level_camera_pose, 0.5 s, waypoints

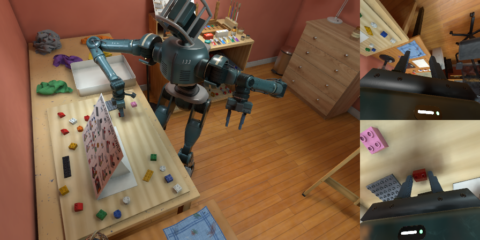R -291 1001 1042, 0 100 0, 35 0 -94, 41. L 305 754 738, -11 88 -45, 97 0 -24, 50. Base. Camera 1037, 5 71 71, 100 -7 0
R427750511500600500535500406041 L576688434489588455597500476050 B500500500

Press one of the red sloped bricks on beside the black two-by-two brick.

R427752511500600500535500406001
